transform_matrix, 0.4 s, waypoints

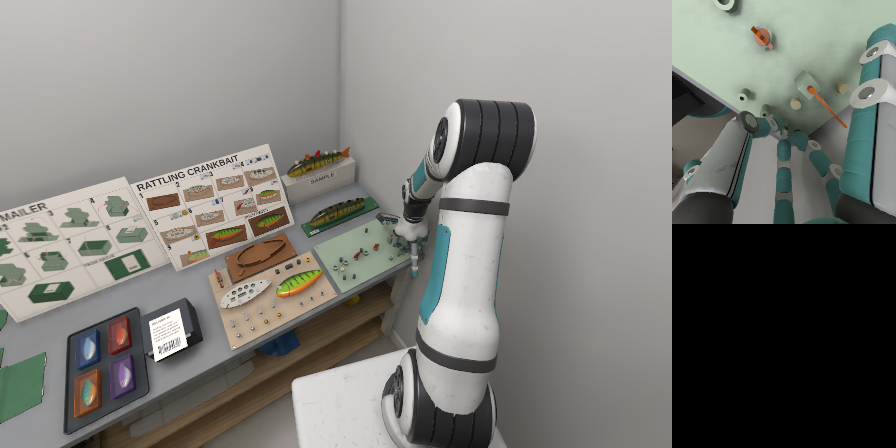R 519 -207 36, 1 -9 -100, 9 -99 9, 19, tips 0 -18 147, 113 -37 129, 10 14 147, -10 14 147, -111 -36 131. Base. Camera 18 166 814, 63 -16 -76, -25 -97 0
matrix: 0.996 0.089 0.006 0.519 0.089 -0.992 -0.086 -0.207 -0.001 0.086 -0.996 0.036; gripper: 0.019; thumb: 0.000 -0.018 0.147; index: 0.113 -0.037 0.129; middle: 0.010 0.014 0.147; ring: -0.010 0.014 0.147; little: -0.111 -0.036 0.131
base: 0.000 0.000 0.000

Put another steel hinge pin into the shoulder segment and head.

matrix: 0.996 0.089 0.007 0.519 0.089 -0.992 -0.086 -0.207 0.000 0.086 -0.996 0.035; gripper: 0.009; thumb: 0.000 -0.012 0.147; index: 0.113 -0.037 0.130; middle: 0.006 0.009 0.147; ring: -0.007 0.010 0.147; little: -0.113 -0.036 0.129
